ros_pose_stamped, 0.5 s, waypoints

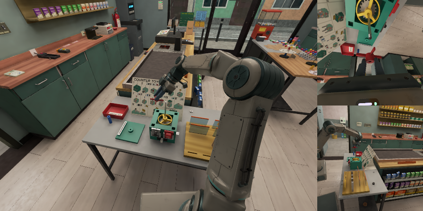R 577 145 297, -9 60 -80, -99 -14 0, 23. Base. Head -1 41. Camera 7 148 734, 75 -2 -66, -3 -100 0
pose: {position: {x: 0.5772, y: 0.1448, z: 0.2966}, orientation: {x: -0.717, y: 0.620, z: 0.241, w: 0.209}}
gripper: {position: 0.0231}
base: {forward: 0.0000, left: 0.0000, turn_left: 0.000}
head: {pan: -0.025, tilt: 0.724}

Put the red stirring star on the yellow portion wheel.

pose: {position: {x: 0.5782, y: 0.0930, z: 0.2925}, orientation: {x: -0.716, y: 0.619, z: 0.244, w: 0.212}}
gripper: {position: 0.0131}
head: {pan: -0.028, tilt: 0.725}
